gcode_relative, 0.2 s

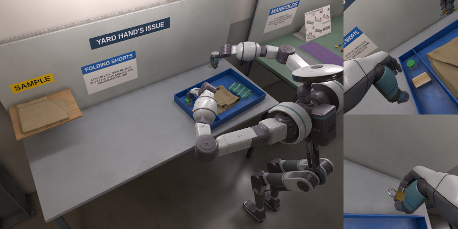R 961 -110 968, 3 -2 -100, 94 -35 3, 35, tips 21 29 153, 30 84 154, 6 84 154. L 672 343 997, 1 0 -100, -100 1 -1, 72, tips 21 -12 153, 30 -105 155, 6 -105 155. Base. Camera -301 1318 2328, 54 -42 -73, -59 -80 2

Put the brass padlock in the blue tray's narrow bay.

T1 G91 G1 X-23.0 Y23.9 Z3.6 A0.0 B-0.2 C1.3 S20.5
T2 G91 G1 X-15.3 Y29.3 Z9.0 A0.1 B-0.1 C0.5 S76.0
T2 M100 (thumb) 0.0 1.6 0.0
T2 M100 (index) 0.0 -1.7 0.0
T2 M100 (middle) 0.0 -1.6 0.0
